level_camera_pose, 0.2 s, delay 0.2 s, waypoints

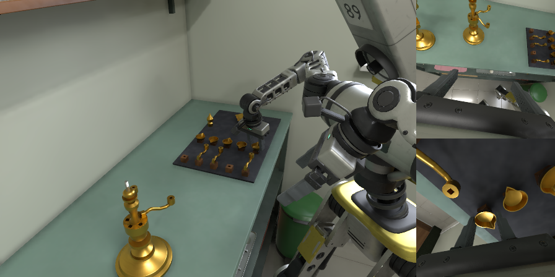R 175 621 968, 19 97 18, -71 0 71, 40. L 149 338 410, -50 82 28, 50 0 87, 110. Base. Camera 665, -2 52 86, 100 3 0
R544655492519597518429500571040 L537585352450582528550500587110 B500500500

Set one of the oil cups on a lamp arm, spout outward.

R541644487518597518429500570030
